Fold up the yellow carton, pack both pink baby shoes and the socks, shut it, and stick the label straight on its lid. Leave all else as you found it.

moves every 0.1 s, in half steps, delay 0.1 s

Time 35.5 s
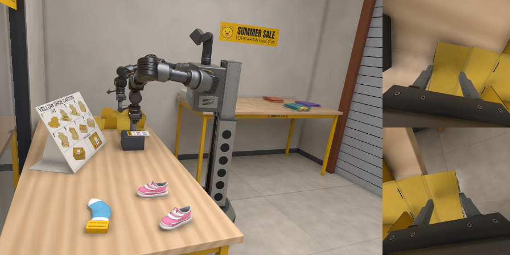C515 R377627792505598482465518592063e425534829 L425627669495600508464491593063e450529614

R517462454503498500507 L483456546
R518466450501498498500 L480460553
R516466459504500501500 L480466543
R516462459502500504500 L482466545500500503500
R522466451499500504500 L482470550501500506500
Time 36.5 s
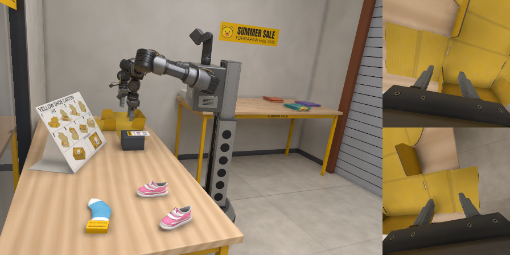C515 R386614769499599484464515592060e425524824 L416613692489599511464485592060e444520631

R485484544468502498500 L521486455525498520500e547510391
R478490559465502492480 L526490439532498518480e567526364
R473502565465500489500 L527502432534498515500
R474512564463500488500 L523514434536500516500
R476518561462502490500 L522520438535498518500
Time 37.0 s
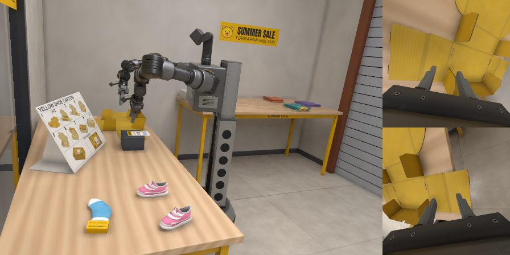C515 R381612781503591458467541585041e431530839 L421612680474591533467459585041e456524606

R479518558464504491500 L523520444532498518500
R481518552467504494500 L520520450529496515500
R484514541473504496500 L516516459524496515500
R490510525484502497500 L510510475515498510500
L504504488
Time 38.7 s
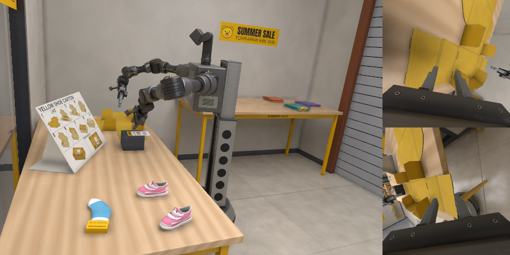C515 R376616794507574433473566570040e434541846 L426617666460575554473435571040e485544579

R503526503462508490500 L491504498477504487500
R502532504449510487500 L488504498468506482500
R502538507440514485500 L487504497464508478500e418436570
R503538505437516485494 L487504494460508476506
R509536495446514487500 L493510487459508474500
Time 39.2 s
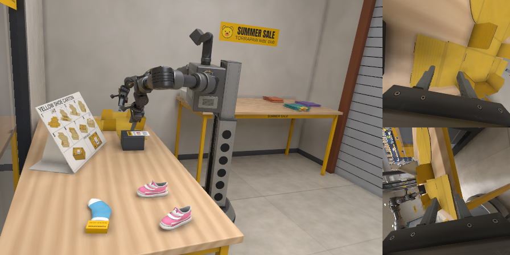C515 R377624795507543410486590542040e436557847 L424618666474589537469456584059e472535588

R514530480459510490486 L501514483459506474500
R517522463477506494500 L505520481468504479500
R517514454 L505522484480502484500
R515508453497500500500 L506520487490502490500
R513506462500500500474 L505516491
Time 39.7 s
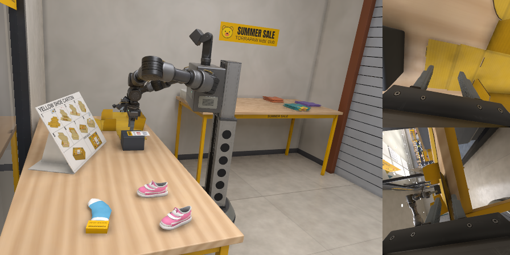C515 R380630788503519402494598519026e441576845 L424622662492599513467486593060e457526605

R509504476 L504510495500500497500
hold
hold
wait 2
R499500502 L500502500
R494500513 L500510500
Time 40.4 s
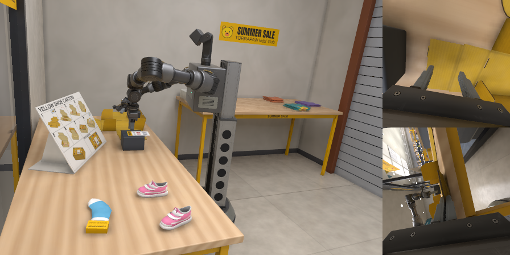C515 R382630784503519402494598519002e442578846 L424624661494599512467487594060e456527606

R491500526 L500520500
R489500532 L500528500
R489500530 L500532500
R492500519 L502534501
L500532500
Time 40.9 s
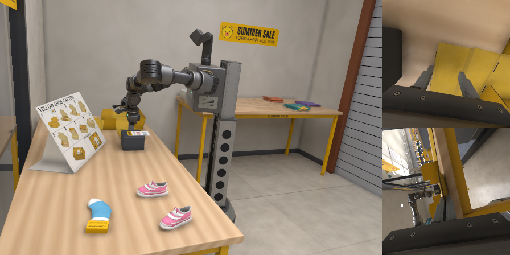C515 R380630790503519402494598519002e440577844 L424629661494599512467487594060e455531606

L500522500
hold
R500500500
hold
L500508500502500501500
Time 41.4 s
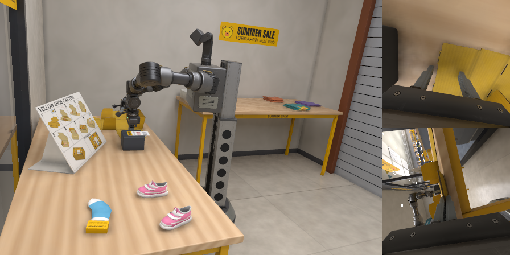C515 R380630791503519402494598519002e440576844 L424632661495599511467488594059e454534607

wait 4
R498500499
hold
hold
R499502494 L497506510
R500502490 L494506521
R500502490 L493504525
R501502496 L493502525e490498515
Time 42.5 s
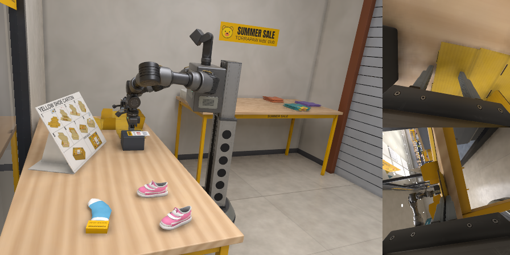C515 R380630790503519402494598519002e440577844 L424632662495599510467489594061e453533608

R501502496 L493498525
L494494521
R503502487 L493486518
R504500483503500503500 L493476518
R504492480518498507500 L492468522
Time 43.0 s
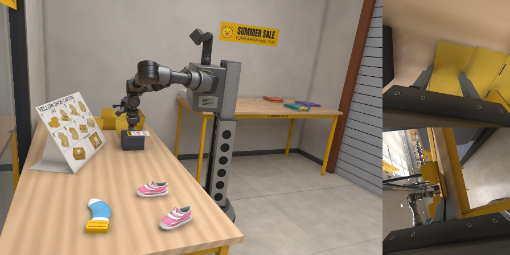C515 R379631791503520402494598520002e440576844 L423632664495599509467490594062e452532611

R505486475534498512500 L493464528
R507478472550498518500 L491460534
R510476469559500519500 L488458540507500503507
R512476466566498523500 L484458549
R512478463571498524500 L482460555
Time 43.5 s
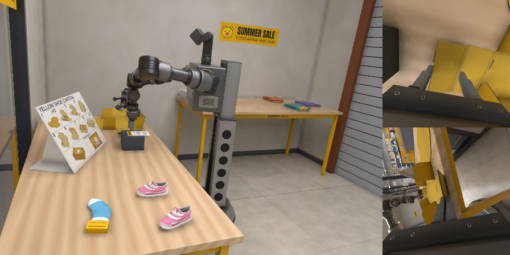C515 R380626789498552415483584552002e443562854 L423623666495600508467491594063e451526613

R513484462574498524500 L479466560
R513488462574498524500 L478476565509500505500
R513492462572496522500 L478486565508500506500
R513496462575498522500 L478496565505500507500
R513502462576498520500e417438371 L478506565505500507500e479502545
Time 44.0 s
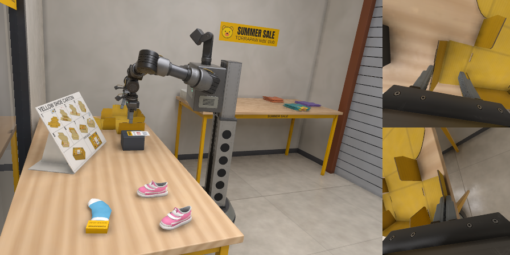C515 R382620782480591464470529591002e438545850 L419613678493599509467489594060e448520621

R512504466569498520500e423426350 L480512556505500507500
R504502485532498508500e465448423 L491508526511498512500
R498502509489498491500 L502500491517498517500
R492504532452500479500 L512494466526498519500
R489506545435500473500 L515496456530498517481
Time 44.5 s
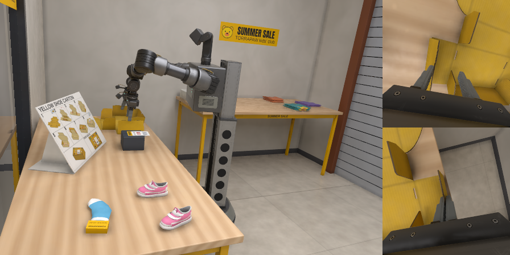C515 R384620777468595498467491594002e427533832 L415612687485598515468481593059e447520625

R484510551429500473500 L519506448534498515500
R482512547431500475500 L518518445537498515500
R484514539442500479500 L518528445539498516500
R489512530457500486500 L517532447537498517500
R492510519469502490500 L516532451533498516500
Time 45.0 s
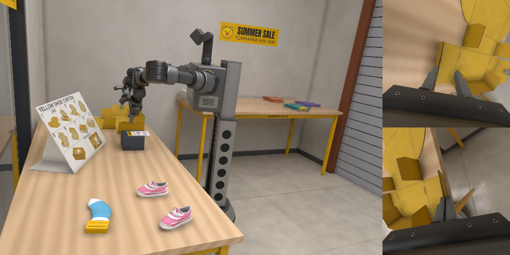C515 R380621787488583446471549582002e441546854 L420612675472587540471452583040e465532594

R494508513477500494500 L513526459530496514500
R495504509487500497500 L507514475520498511500
hold
R499500502
hold
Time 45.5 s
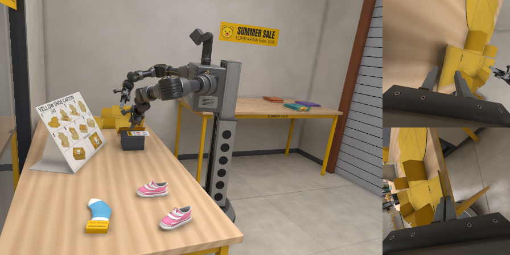C515 R379623791493573432475564572002e443550856 L422617667463574555476435572040e482545580

hold
L498516509504498501485
L493530518506498502500
L490536525506500502500e479522514
L490532525e477520515
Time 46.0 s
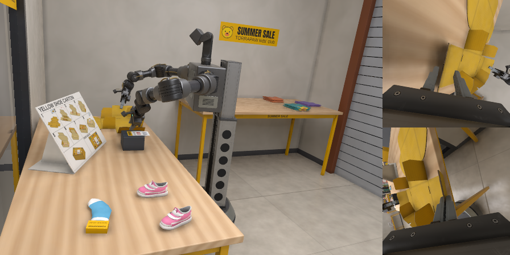C515 R379623791493574433475564573002e443550856 L422619669462573557475433570029e482547581

L495520519e483512512
L499508507
hold
L501500498500500500475
L500500500
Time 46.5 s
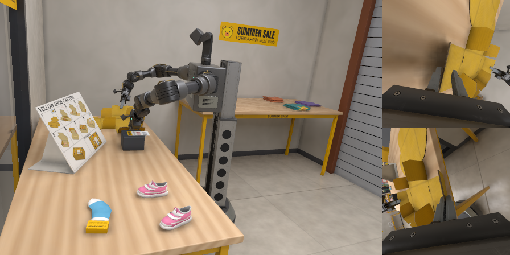C515 R379623791493573433475564573002e443550856 L421624672462572558476432569025e479550583

hold
hold
hold
hold
hold
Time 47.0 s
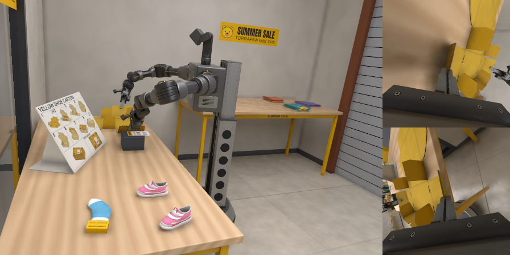C515 R379623791493574433475564573002e443550856 L421624672462572558476432569002e479550583

hold
R502490491512500504500 L498488509487500494500
R504476485525500510500 L496474517470500489500
R508462478536500513500e491446492 L491458526456500485500
R510456472540500514500e482440481 L489450532450502482500
R512450463543500514500e472444467 L485446537451502484500
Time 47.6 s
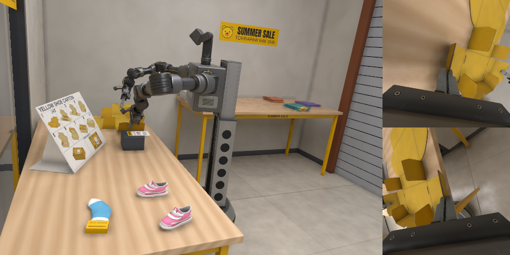C515 R380619789488583446472550582002e442545855 L420619674467584543472448580002e467539591

R513448459540498514500e467448455 L486446540457502486500
R516448451538498513500e463440444 L486448546462500487500
R517452447537498512500e459440430 L485454550463500488500
R517458444537498512500 L482460555463500488500
R518466443535498511500e455438397 L479466558463500488500
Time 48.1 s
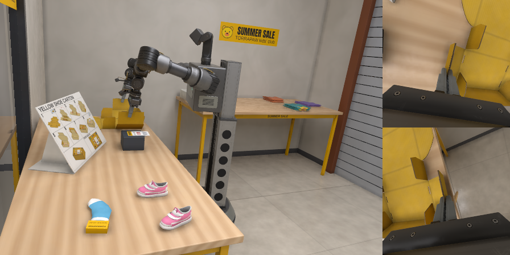C515 R383607780476595480468512594002e434529843 L417607683480598506467488594002e448514626

R519472438535498511500e462422379 L478472562464500487500e485452668
R520478444532498508500e471420376 L480480556468500489500e498462658
R508494478513498503500e493460445 L492496522488500498500e502484564
R495512516491500495500e510504529 L504514483511500506500e503502458
R484528541475500490500 L512528456525502510500
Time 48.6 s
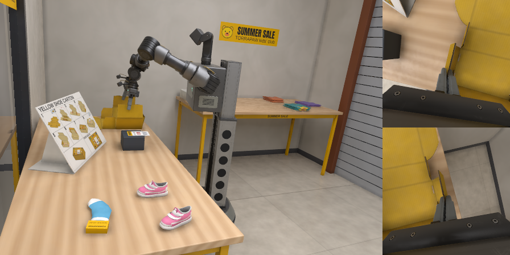C515 R387600769466594506468483593002e426513818 L413600694490597478467518593002e444505661

R482536547469500488500 L515536450530500511500e506534363
R482540547470500489500e529560591 L514540454530500511500e510546367
R484536539475500490500 L512538463526500509500
R491522521485500493500 L505524481517500504500
L502510494
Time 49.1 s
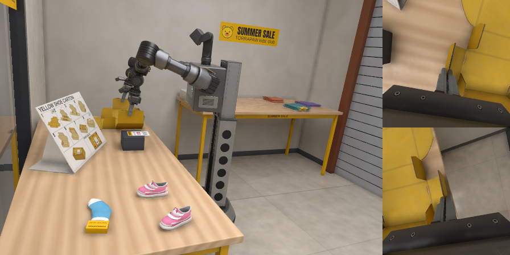C515 R383607780473595485467506594002e433525839 L417607683481598498467495594002e446511633

hold
L500502503503500500500
hold
hold
R501500498498500499528 L499502502503500500528
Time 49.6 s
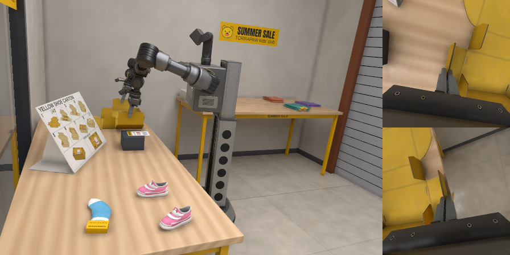C515 R382609781474595483468508594002e433526841 L417608682480598501467492594002e447513629

R501498498 L500500500
L500498500
R501494498501500498532 L501496498501500498525
R500484500 L500484497
R500470500500500500500 L501472496
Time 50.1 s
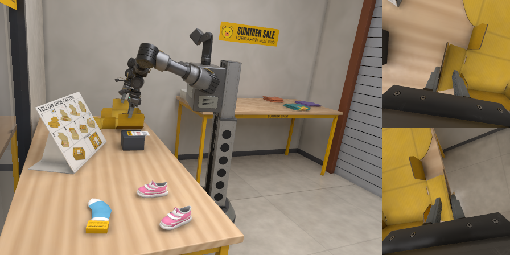C515 R383608781475595483468509594030e433526841 L417608682481598502467491594034e447513629

R497452500498504499500 L501452498
R496444499498512496540 L500444503500500500476
R489456491496530489540 L497458516502500501500
R485482480495548481540 L494484529503500503500
R480502471493560477537 L493504538502500504500
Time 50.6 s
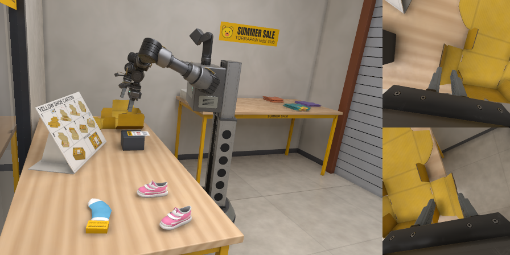C515 R382598780477596483477511597062e434520839 L417598683480598503467491594015e450506628

R480512468493562477500 L490514541502500504500
R481514469493562477500e472496439 L492516545505500504500
R482512468495562478500e475492436 L492514548505500504490e485508534
R479512462495564481500e473502435 L490512554505500504500
R476518457494564482500e474518440 L484514561505500504500
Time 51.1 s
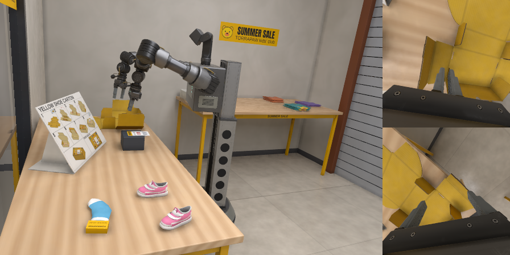C515 R377600773489599487532516594099e426520824 L415600693477597506468487594010e447508636

R471526453494564485500e475522436 L476516581507500503500
R466532449494566488503e477520430 L470518597507500503500
R464534445496566489500e478524423 L468518606509500505500
R466534444498564490500e481532422 L469520608510500503500
R470538448496558492500e483540429 L470532604513500506500
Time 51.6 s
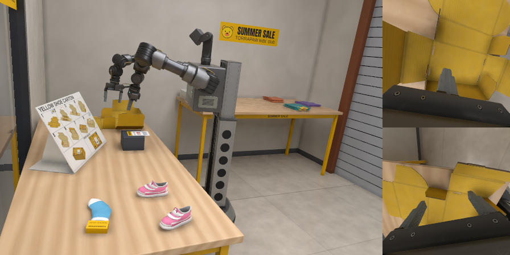C515 R369606761495599487578512561102e420525807 L408605714475596511468481593000e441513652

R474544459498548493500 L472552595516500505500
R485548477498528496500 L475578578519500508500
R495548491 L482594557524500509500
R498540499 L487590538522500508500
R500532500 L490574528516500505500
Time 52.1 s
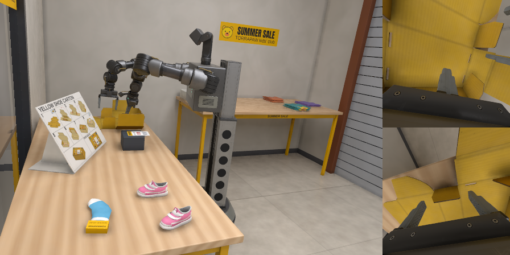C515 R364617752496599487595508531102e417534794 L402619735470592524469467589000e437529665

R502526501502500501500 L492554522509500505500
R502520501 L495538516
L498522509
R501504498
hold
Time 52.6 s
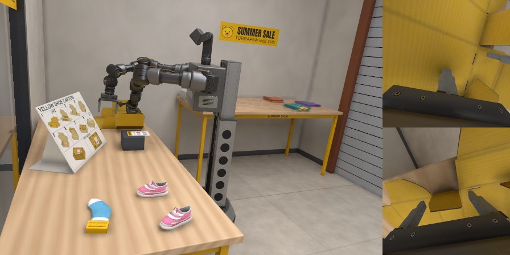C515 R365623752495599488595509532102e417538794 L400632741467589531470459586000e436542665

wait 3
R499500502
hold
R500500503
hold
R499500502
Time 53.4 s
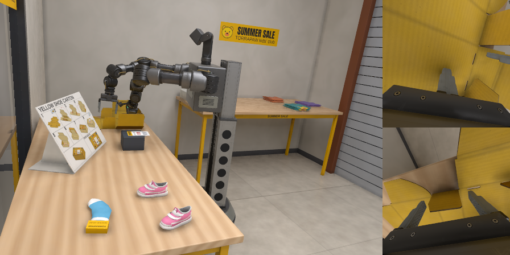C515 R365623752495599488594509532102e417538794 L400632741467589531471459586000e436542665

hold
hold
R510496503 L500512500
R522490508500500497500 L500518500e499506507
R533472514501500493500 L500518500
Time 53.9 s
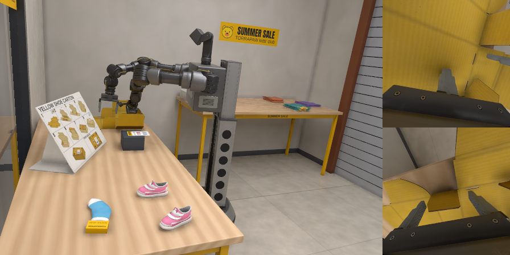C515 R366623753495599488594508532102e417538795 L400632741467589531471459586000e436542665

R542456518504498488500e506454521 L500518500
R555450524505496484500e510440523
R567456526507496482500e511444524
R576474530506496479500e513452529
R579490533506496479500e513462531
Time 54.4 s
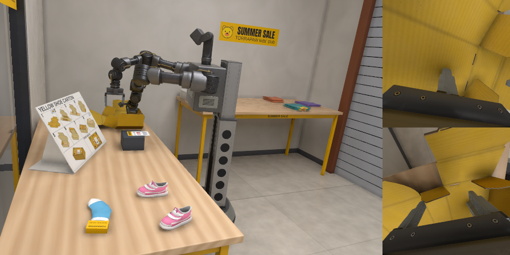C515 R377611757503599490594501534104e419527802 L400632741467589532471458586000e436541666

R573506531
R562520525503500493500
R540528517500500500500
R522530510498500506500
hold
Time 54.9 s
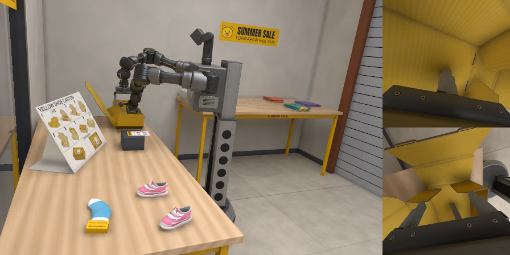C515 R391610762503599491594500535102e423522814 L400632741467589532471458586000e436541666

R503522503501502496487
R502520501
R502522501501500493481
R503522500501500493500
R503520500501500493486
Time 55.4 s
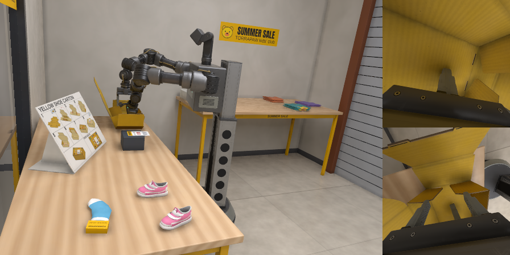C515 R392611762501599489594503534081e423523818 L400632741467589532471458586000e436541666

R501522498
R500520497502502494489
hold
R500520500501500496495
R500522500501500496500 L498514499
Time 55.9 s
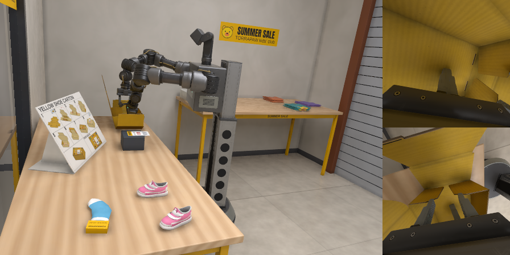C515 R392612761502599490595502533051e423524817 L400632741467589532471458586000e436541666

R500522500 L499506494
R500524500 L500486487497500497500
R500528500 L500460477495500496500
L505426465488500496500
L508404458482500493540
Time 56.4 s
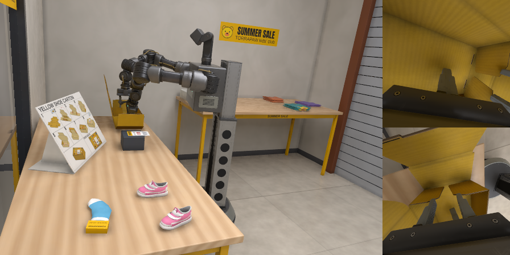C515 R392613761502599490595502532049e423524817 L401627738468590530470461587000e436538664

L513398446478500492540
L513404433481500495540e521404474
L514420413490498500540e523420436
L515440396499498504540e524444401
L517454387505498507500e529462379
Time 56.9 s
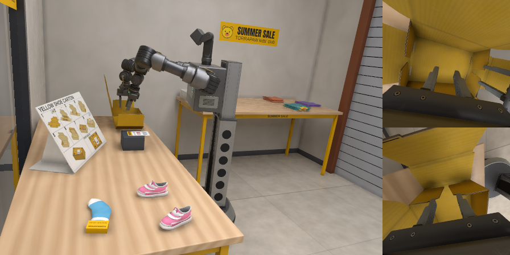C515 R392613761502599489595502532049e423525817 L405604722469593518469472591043e440517657

L516456385507498508500e538468371
L517458387507498508500e546474373
L515460389508498509500e556482370
L517474390512498510500e565502362
L518490389520498511500e577530351
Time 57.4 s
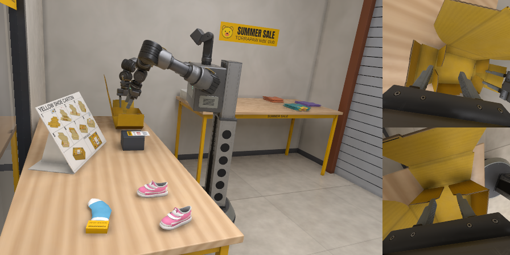C515 R392613761502599490595502532049e423524817 L410592694461589523470464588062e450509626

L522516394530498511500
L527542401537498512500
L526564411538500513500
L520576424537500512500
L509594454528500510500
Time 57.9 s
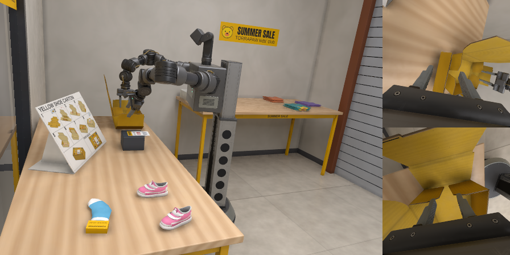C515 R392613761502599490595502532049e423525817 L417600669452575545475439575062e474528587

L500604487518500507500e537592473
L491590518510500503500e495566503
L485560534507500501500e473540517
L486530530e476526517
Le489510507
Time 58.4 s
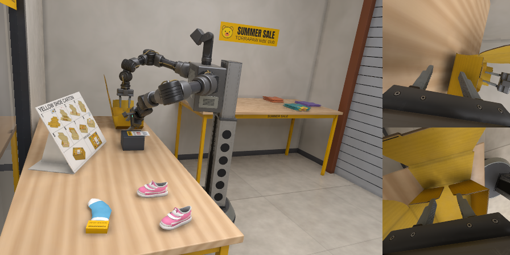C515 R393613761502599490595502532049e423525817 L417619669449566555478428566062e483549580

hold
L497502500500500500500
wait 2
R499530502 L496502502
R500532503501500496494
R500534503
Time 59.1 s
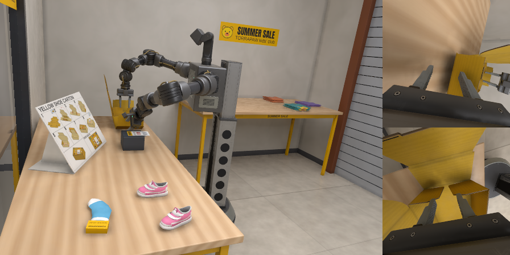C515 R393613761502599490595502532049e422525816 L417619670449566555478428566062e481551581

R500534503502500494489
R499532504502500494500
R499530504502500494496
R499532504501500493500
R499530502501500493497
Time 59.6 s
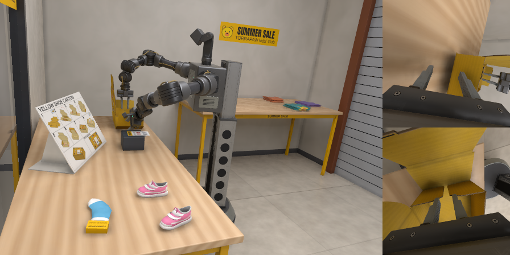C515 R393614761504599491595499533030e422526816 L417619670449566555478428566062e481551581

R499530504502502494500
R497528503502502494500
R499530502502500494500
R499532502502500494500
hold
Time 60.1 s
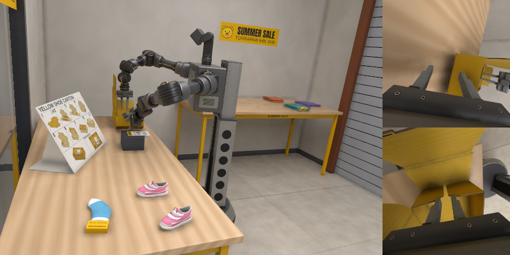C515 R393615761507599492595496532024e422526814 L417619670449566555478428566062e481551581

hold
L487508528503500500500
L479510555507500501500
L474508574515500504500
L472502573518500507500
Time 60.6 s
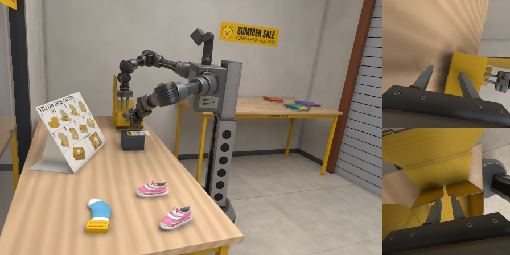C515 R393615761508599492595495532023e421526813 L415620677448564557478426563062e478553583

L474492567518500507500e469528529
L476478561515500504500e467508528
L477470556509500502500
L479468555
L478474552498502499500
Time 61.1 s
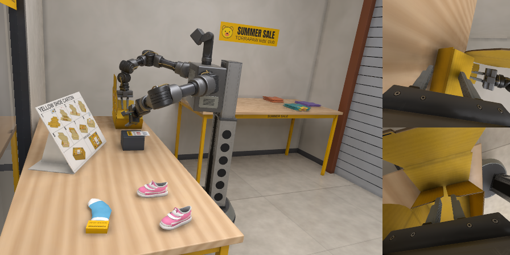C515 R393615761508599492595495532023e421526813 L410615692445554564482418554062e470558590

L477484551493502497500
L478494546481500492500
L483506537468500489497
L489512527459500487500
L490516515454500483500e431410604
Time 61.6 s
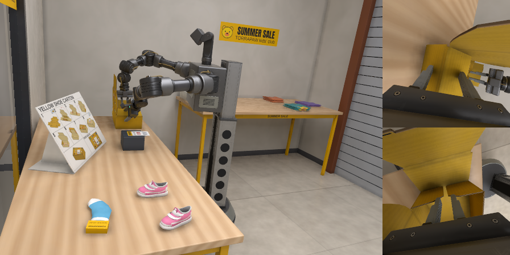C515 R393615761508599492595495532023e421526813 L407612703449566555478428565060e456549603

L492520509450500482500e440406616
R497530503 L493522505450500482496e448418625
L493524502450500482500
L493522499450498482495
L494526498450498482500
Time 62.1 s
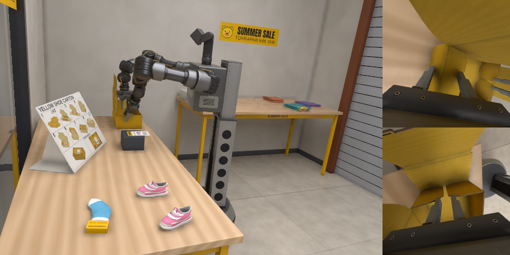C515 R393615761508599492595495532023e421526813 L406616705459588524471462588051e442530630

L495530496451500484493
L498538493457500486495
L497548495466500488490
L498548493481500492500
L498540493493500497483
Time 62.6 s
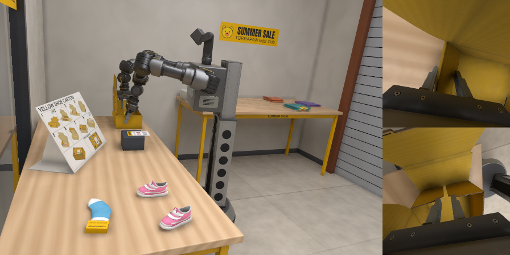C515 R393615761508599492595495532023e421526813 L406624703470595491468499595034e437526658

L499528492
L498520493501500498490
L499514492501500498490
L498508493501500498491
L498506493500500500492
